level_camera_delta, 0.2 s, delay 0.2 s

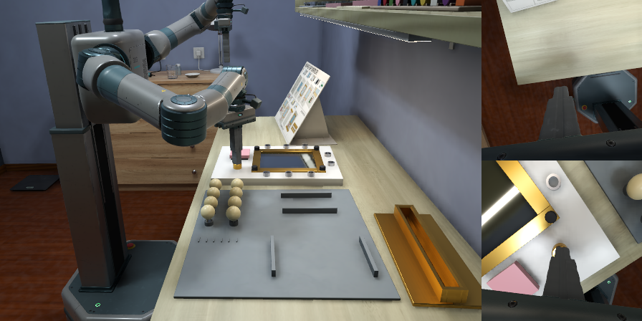R -26 457 1198, 0 100 0, -76 0 -65, 0. L -65 210 1751, 0 100 0, -5 0 -100, 0. Base. Camera 512, -1 36 93, 100 3 0

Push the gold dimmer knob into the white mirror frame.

R499515501500500501500 L500500500500500500501 B500500500
